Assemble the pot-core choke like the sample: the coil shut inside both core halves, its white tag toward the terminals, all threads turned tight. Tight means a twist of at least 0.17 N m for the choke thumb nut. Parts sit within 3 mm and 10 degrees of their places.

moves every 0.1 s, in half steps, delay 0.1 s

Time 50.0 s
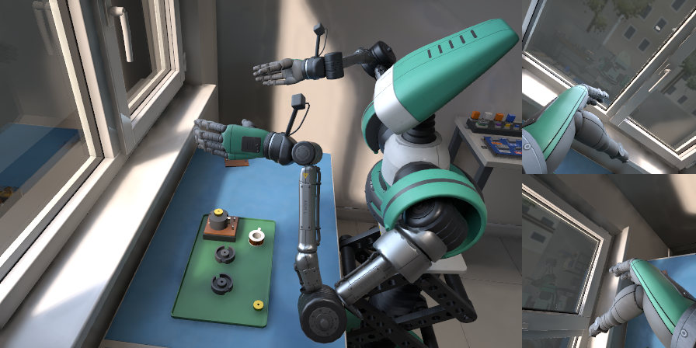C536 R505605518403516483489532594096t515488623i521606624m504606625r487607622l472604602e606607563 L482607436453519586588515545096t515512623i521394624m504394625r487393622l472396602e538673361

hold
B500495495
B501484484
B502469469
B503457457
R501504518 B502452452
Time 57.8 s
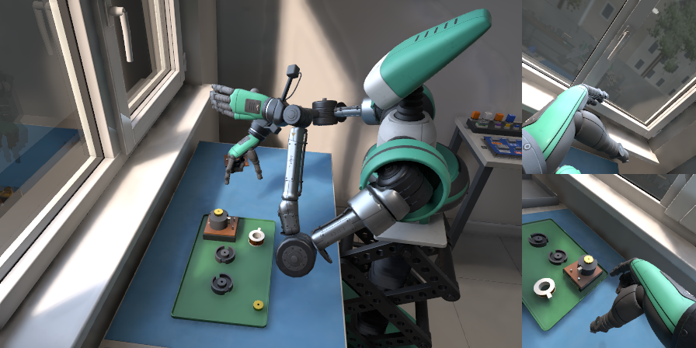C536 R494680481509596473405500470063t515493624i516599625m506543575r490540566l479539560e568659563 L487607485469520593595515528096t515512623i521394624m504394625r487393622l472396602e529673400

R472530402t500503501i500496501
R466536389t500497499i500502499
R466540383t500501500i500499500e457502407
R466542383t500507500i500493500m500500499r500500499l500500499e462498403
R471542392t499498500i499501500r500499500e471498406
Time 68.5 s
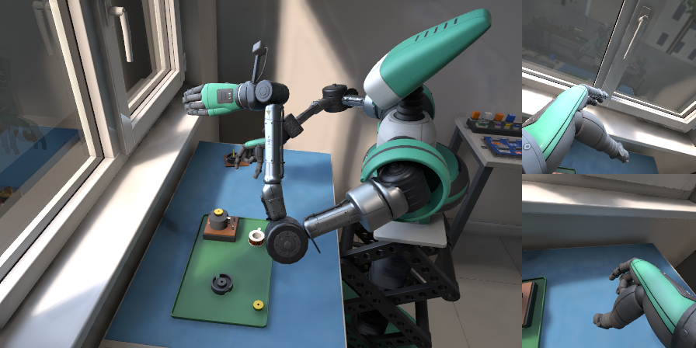C536 R498689502474589463420502560048t515504624i515589626m506543574r490540565l478539559e579650577 L471607473472551582596509528096t515512623i521394624m504394625r487393622l472396602e521657397

R529518378492476507500e464532457
R529524378492476507500e464534450
R528526379492478507500e464534444
R526530381491480505500e465534440
R523532390493484504500e469534439
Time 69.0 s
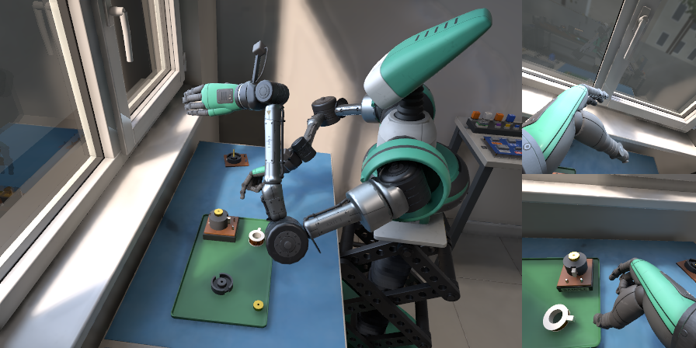C536 R506695467478584451409501541048t515504624i515589626m506543574r490541566l478539559e568660562 L471607473472551582596509528096t515512623i521394624m504394625r487393622l472396602e521657396

R519530406495488504500e474530441
R513524433497492503500
R505518461497494503500
R502510485
hold
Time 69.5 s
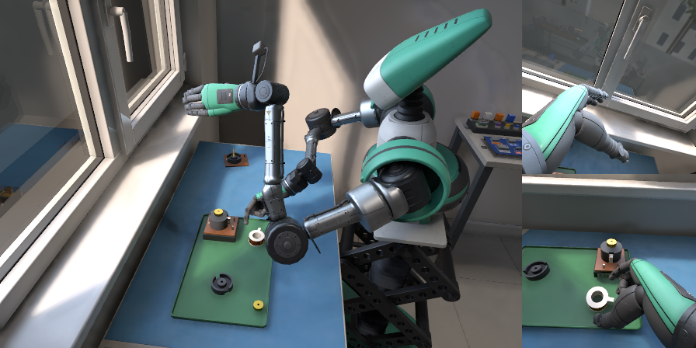C536 R509701451480582447406500535048t515504624i515589626m506543574r490541566l478539559e564665552 L471607473472551582596509528096t515512623i521394624m504394625r487393622l472396602e521657396

hold
hold
R498502494t500503500i500499500
R497508490t500505500i500496500
R496514489t500505500
R496518489t500505500i500496500
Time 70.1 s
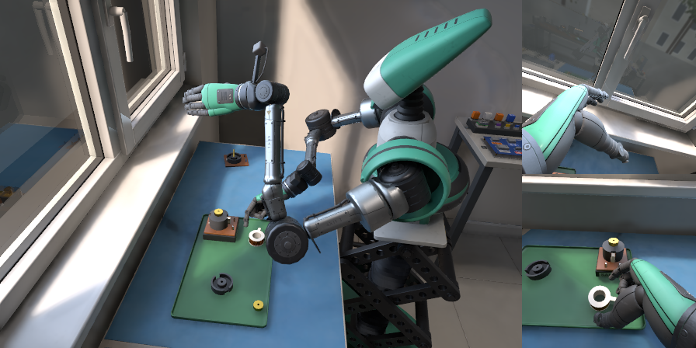C536 R509702450480582446406500535045t515506624i515588626m506543574r490541566l478539559e564666551 L471607473472551582596509528096t515512623i521394624m504394625r487393622l472396602e521657396

R496518489t500504500i500496500
R496516489t500504500i500496500
R496510493t500504500i500496500
R496506495i500495500
R499502498498500501500t500503500i500495500
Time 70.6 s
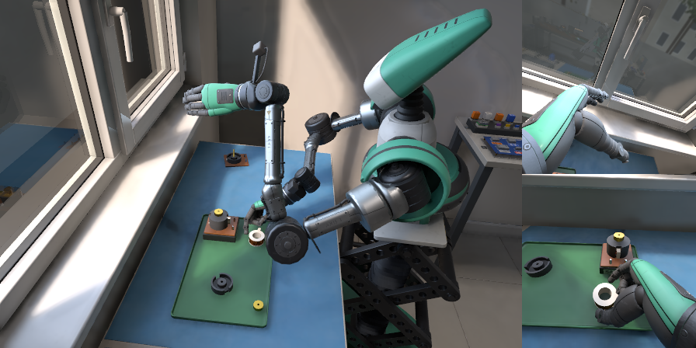C536 R508706447480582446406500535034t515513624i515581626m506543574r490541566l478539559e563668548 L471607473472551582596509528096t515512623i521394624m504394625r487393622l472396602e521657396

Rt500503500i500495500
Rt500504500i500494500
Rt500504500i500494500
Rt501500500i500499500
Rt501505500i501494499
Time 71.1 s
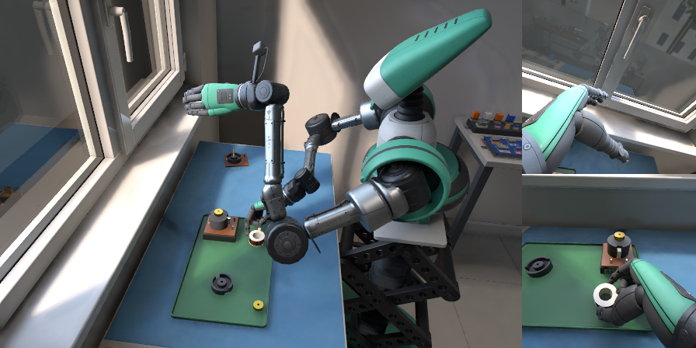C536 R508706447480581446406500535028t515516624i515575626m506543574r490541566l478539559e564668548 L471607473472551582596509528096t515512623i521394624m504394625r487393622l472396602e521657396

Rt501511499i501489498m500500497r500500497l501500498
Rt501515498i502485497
Rm500500497r500500497l501500497
Rt501516497i502484497m500500497r500500497 Li499500500m500507500r500502500
Rm500500497l501500498 Li497500500m500533494r500520501l501508504
Rm500500497r500500497l500500498 Li495500500m501555473r501552487l503537506
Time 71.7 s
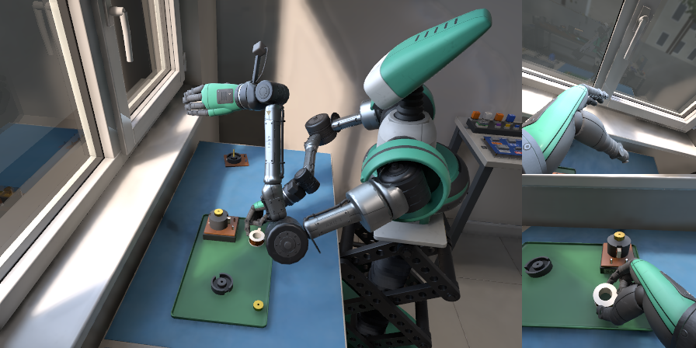C536 R508706447480582446406500535026t515518624i515574626m506544569r490540561l479539556e564668548 L471607473472551582596509528096t515512623i520394624m504405625r487399622l472397603e521657396

Li495500500m502551457r502562457l507561486
Rm500500497r500501497l500500498 Lm502528460r502542447l506554460
Lr502515460l505527455
Rm500500497r500501497l500501498 Lm500502492r501502487l501504473
Lm500501495r500500498l500500491
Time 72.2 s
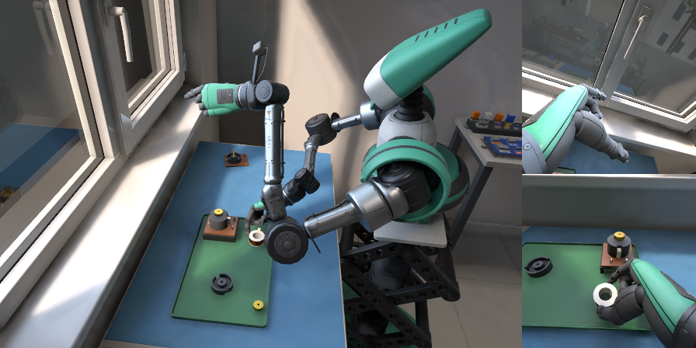C536 R508706447480582446406500535026t515518624i515574626m506544565r490541558l479540553e564668548 L471607473472551582596509528072t515512623i515395624m506456578r490460569l479461565e521657396

L500500500t500499501i500506502r500500497l500500495
R500488500m500501498r500501499l500501499 L491506499498498499500t500493502i500510502
R501474502e492484502 L480512496498496499500t500495502i500506502
R496460528500506500500e496478520 L476534478497492497500t500494502i500508501m500500498r500499498l500499498
R488452562500514500500e506476540 L478562456496488495500t500497500i500501500m500500499r500499500l500499500
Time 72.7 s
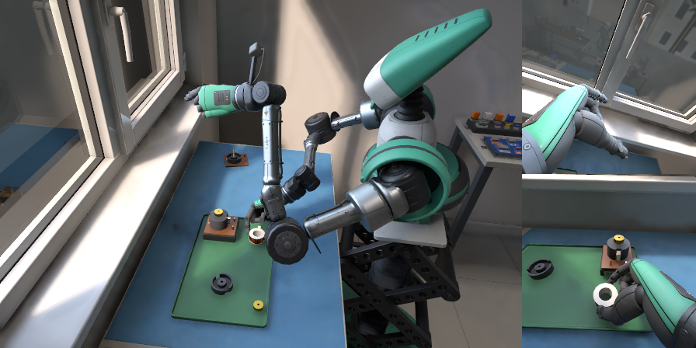C536 R508703448480581446406500535026t515518624i515574626m506545563r490542556l478541552e563667548 L469609472471552580595508529063t515507625i515402626m506457575r490460566l479461560e521657396

R482450591500522500500e519478555 L487584437496480493500t500497499i500501499
R479446607500528500500e525474559 L499594427493476492500t500498499m500500501r500500501
R481450615500532500500e528474558 L508600422493474490500t500499500i500501500
R480454617502536499500e529474554 L511600421490470488500i500499500
R478456618502538499500e531476547 L516600422490468486500t500499500
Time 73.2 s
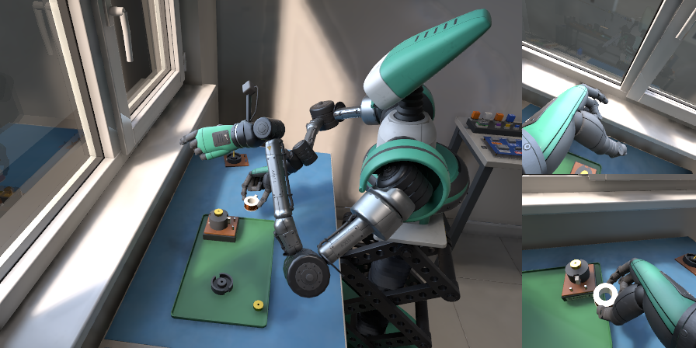C536 R502691473468582452417500555026t515518624i515574626m506545562r490542556l478541551e568661561 L467632454460558571588503547058t515503624i515405626m506457574r490460566l478460560e532668383

R478460620500540500500e530476543 L518600423490468486500i500499500
R478464620500540500500e529478539 L522600422490466486500
R476466620500542500500e527480534 L524600421490466486500
R474466621502542501500e526480530 L525598423490466486500
R477472622502542501500e525480526 L526600423490466486500
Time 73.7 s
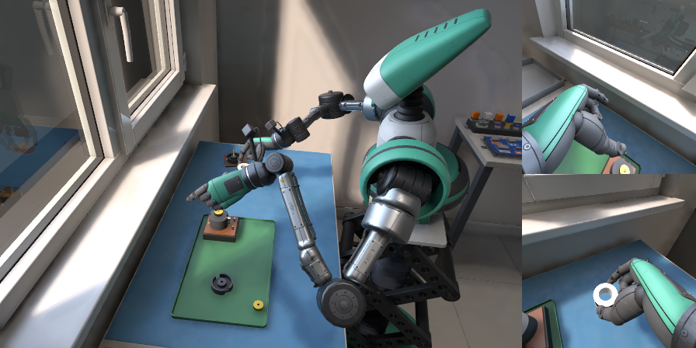C536 R495680508452582468445500583026t515518624i515574626m506545562r490542556l478541551e577654574 L472661431448570550569499572057t515502624i515404626m506457574r490460566l478460560e554675366

R477478622500540500500e524482524 L531600424491466486500
R477484622500540500500e521486521 L533600425491468486500
R475494623502538499500e520490517 L536598426490470488500
R474504621502536499500e519492515 L538598428490472488500
R476528614501534502500e518500511 L543590435493474490500
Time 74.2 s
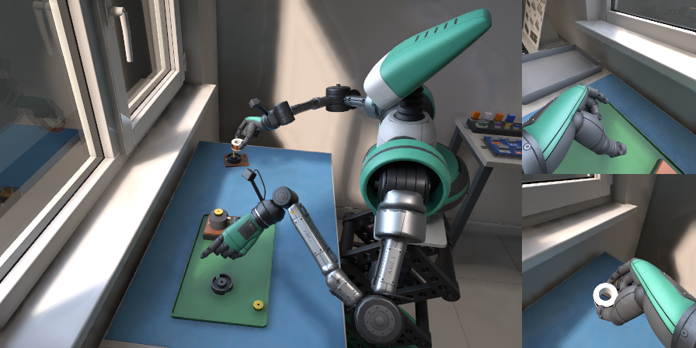C536 R487678541444582487476499597026t515518624i515574626m506545562r490542556l478541551e583650579 L481687411445578530547500588057t515502624i515404626m506457574r490460566l478460560e573677358

R479554603501530502500e514512504 L546582444495478491500
R486578571500524500500e507522496 L540560460496486493500
R492590536500516500500e501528489 L530536476497492497500
R499578509 L518518490498496499500
R500550500
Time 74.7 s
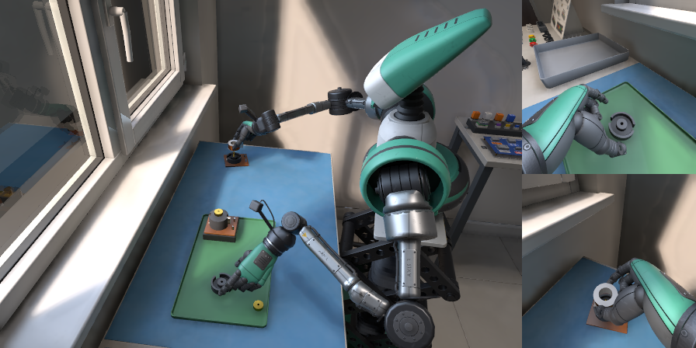C536 R484695557443582497494500600026t515518624i515574626m506545562r490542556l478541551e585654579 L490701402446582521537500593057t515502624i515404626m506457574r490460566l478460560e584676356

R500522500
hold
R502500499502502499500
hold
R501498498500500500500
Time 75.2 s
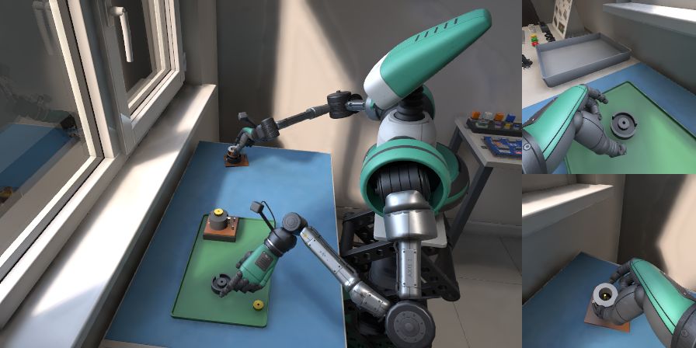C536 R484700557443582498495499600026t515518624i515574626m506545562r490542556l478541551e585657578 L490701402446582520537501593057t515502624i515404626m506457574r490460566l478460560e585676356

L500500500t500498500i500501500
R501502498500498500500 L495504504t500494500i500504500
R501506498499496498500 L490510509
R499510498499496498500 L485518511t500495500i500504500
R500510500 L482524510502500499500t500495500i500504500
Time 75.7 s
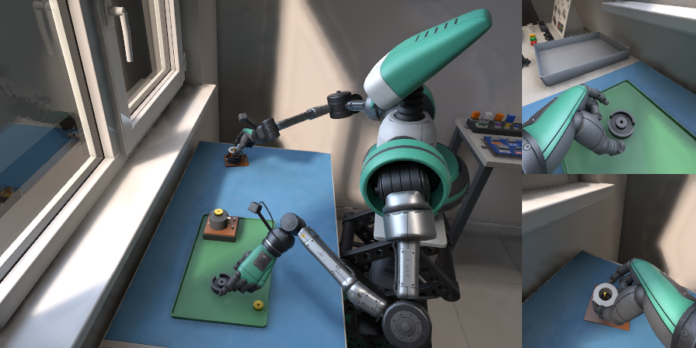C536 R484701556443582496493500600026t515518624i515574626m506545562r490542556l478541551e585657578 L488703403446582520537501593050t515497624i515408626m506457574r490460566l478460560e583677357

R500512500500498500500 L481526508t500495500
R500512500 L483524507t500495500i500504500
R500512500 L489518505t500495500i500503500
R502510499t503515498r499501499l500501499 L494510502t500496500i500504500
R502508499 L498504501t500496500i500504500
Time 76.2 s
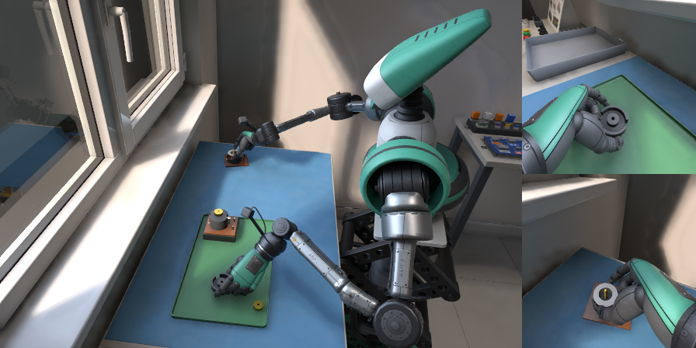C536 R484704557443582496492500600026t515518624i515574626m506545562r490542556l478541551e586658578 L484708405447582521537500593040t515490624i515413626m506457574r490460566l478460560e581680360

R502506499 Lt500496500i500504500
Li500504500
Lt500502500i500504500
Lt500497500i500503500
Lt500491499i500508499m500500497r500500497l501500498
Lt500485499i501513499
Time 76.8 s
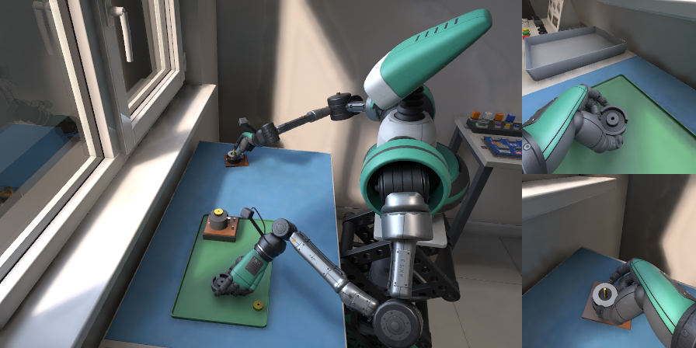C536 R484705557443582496492499600026t516518625i516574626m506545562r490543555l478542551e586659578 L484709405446582521537500593036t515488624i515417626m506457574r490460566l478460560e580680360

Li501513499m500500497r500500497l501500497
Lt500485498i501515498m500500497r500500497
Lm500500497r500500497l500500498
R500504500t501513498i501487498 Lm500500497r500500497l500500498
Rt500505499i500494499 L500488500t501485498m500500497r500500497l500500498
R500502500t500499500i500501500 L499474502502500499500
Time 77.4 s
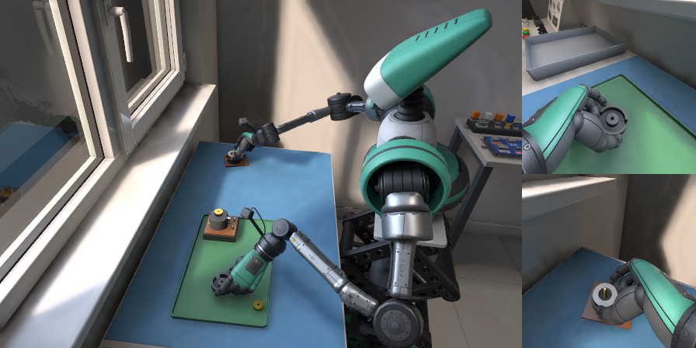C536 R484705557443582496492499600027t515518625i516574626m506545562r490543555l478542551e586659578 L484708405447582521537500593034t515486624i515419625m506456568r490460560l479460555e580680360

R500500500 L483452518516500497500m500500497r500499497l500499498e473504508
R500498500t501499500i500502500 L466436540532500490500e451516525
R498488501t500498500i500502500 L452428555550502485500m500500497l500499498e433526546
R499476498t500496500i500505500m500500501r500500501 L446426563561502481500e425530561
R494460479495496504500t500491500i500509500m500499505r500499502l500499501 L446430563567502479500m500499498r499499499l500499498e423526568
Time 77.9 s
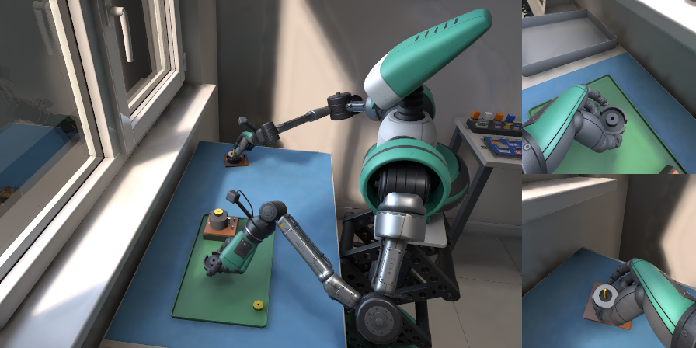C536 R484703556443582496492499600032t515514625i516578626m506545563r490543556l478542551e586658578 L476693416455576547535466587034t515486624i515419625m506456564r490459557l478459552e567685369

R482442455488490510500t500487500i500513500m500499506r500498506l500498503 L449434560569504479500
R470434430482482516500t500484500i500516500m500500506r500499504l501498506e487488498 L453442556569504479500
R463432413475478522500i500512500m500500506r500499506l501499503e484490495 L453446556567504479500r500499499
R459434406470474526500m500500505r500499505l501498503e485496492 L453448558566502478500
R456438405469470528500m500500504r500499505l501499503e487504491 L453448558566502478500
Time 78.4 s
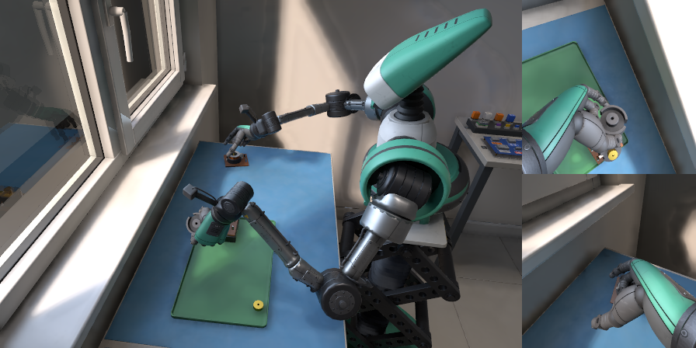C536 R476686537434570473476514596059t515496625i515597626m506544572r490541563l478540556e582656577 L463677433468542585524417550034t515486624i515418625m506455563r490458556l478458551e550688387

R457440402467468529500r500500502l501499503e488508489 L454448560567502479500
R457442402466468531500r500500501e487512485 L454450562567502479500
R455442401464468532500l500500502e483514480 L451446565567502479500
R453448401466466531500e479520473 L448444570567502479500
R450448400466466531500e473522466 L449444572561502481500e464476561
